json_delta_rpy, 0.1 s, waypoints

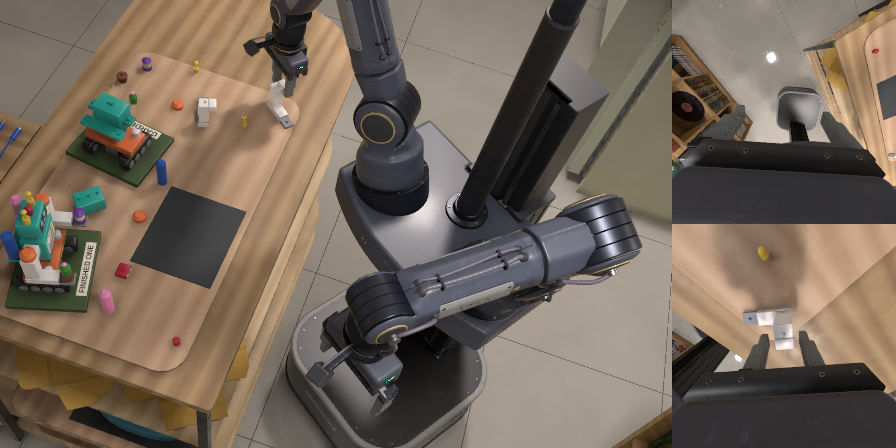R 75 -508 928, 0 0 -100, -8 -100 0, 42. L 475 198 1190, 0 0 -100, 0 -100 0, 110. Base. Camera 860 433 2237, -42 -36 -83, -79 60 13

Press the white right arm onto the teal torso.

{"right": {"position": {"x": 0.2, "y": -0.4, "z": -5.0}, "rotation": {"roll": -0.1, "pitch": 0.0, "yaw": 0.0}}, "left": {"position": {"x": -0.1, "y": -0.5, "z": 0.3}, "rotation": {"roll": 0.0, "pitch": -0.1, "yaw": 0.0}}, "base": {"forward": 0.1, "left": -0.1, "turn_left": 0.0}}
